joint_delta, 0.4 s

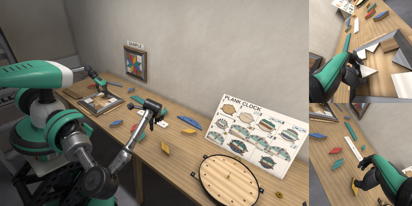R joints 116 106 -75 114 110 -82 -18, 394 -426 180, -1 0 -100, 87 49 -1, 40, tips 15 19 124, 24 74 126, 6 74 125, -10 41 66, -21 39 60. L joints 96 68 -77 103 112 -67 -41, 516 219 64, 1 0 -100, -32 95 -1, 29, tips 15 -18 124, 24 -73 126, 6 -52 125, -10 -43 56, -22 -42 51. Torso joints 171. Base. Camera -97 -832 764, 64 52 -57, 64 -77 2

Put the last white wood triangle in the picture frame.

R501500502500501499501499t500500500i500499500m500500500l500500500 L477480514512554438365486t501488498i498510498m500502499r500500500l500500500 B500500500
